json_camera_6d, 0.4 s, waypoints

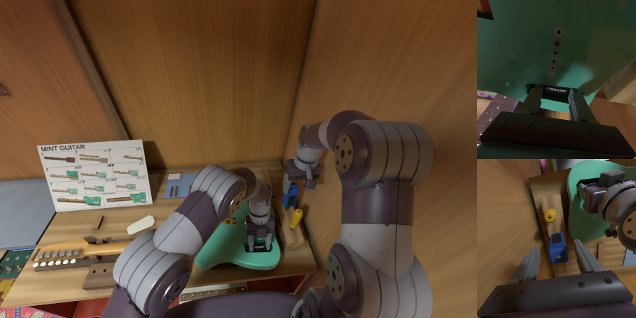R 197 99 695, 0 71 71, -99 7 -7, 66. L 75 312 735, 3 92 39, 100 -6 7, 50. Base. Camera 809, 0 -72 -70
{"right": {"position": [0.197, 0.099, 0.695], "rotation": [0.101, 0.702, -0.705, -0.995, 0.071, -0.072], "gripper": 0.066}, "left": {"position": [0.075, 0.312, 0.735], "rotation": [-0.091, -0.390, 0.916, 0.995, -0.063, 0.072], "gripper": 0.050}, "base": [0.000, 0.000, 0.000]}

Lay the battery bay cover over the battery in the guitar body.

{"right": {"position": [0.197, 0.099, 0.694], "rotation": [0.102, 0.698, -0.709, -0.995, 0.073, -0.071], "gripper": 0.066}, "left": {"position": [0.075, 0.304, 0.728], "rotation": [-0.088, -0.384, 0.919, 0.996, -0.062, 0.069], "gripper": 0.050}, "base": [0.000, 0.000, 0.000]}
